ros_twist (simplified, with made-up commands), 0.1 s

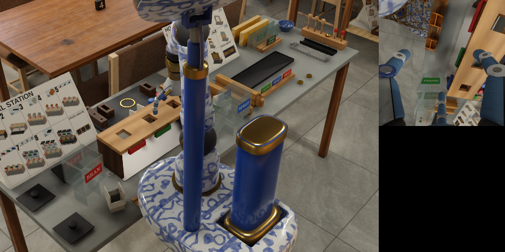R 319 -168 264, 0 2 -100, 96 -27 0, 132, tips 0 -75 147, 64 37 147, -64 37 147. Base. Camera -706 864 1342, 53 -58 -62, -73 -69 1

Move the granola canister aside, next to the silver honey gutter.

twist: {linear: {x: -0.010, y: -0.271, z: 0.003}, angular: {x: 0.00, y: 0.00, z: 0.00}}
gripper: {position: 0.132}
thumb: {thumb_x: 0.000, thumb_y: 0.000, thumb_z: 0.000}
index: {index_x: 0.000, index_y: 0.000, index_z: 0.000}
middle: {middle_x: 0.000, middle_y: 0.000, middle_z: 0.000}
cmd_vel: {linear: {x: 0.000, y: 0.000}, angular: {z: 0.00}}
